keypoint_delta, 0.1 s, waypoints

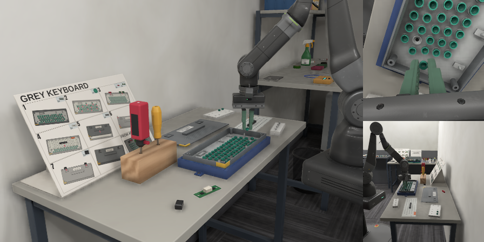R 234 377 1191, 0 100 0, -100 0 8, 12. Base. Camera 448, -1 28 96, 100 2 0

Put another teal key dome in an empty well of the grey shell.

R506524471496499500505499499 B500501500
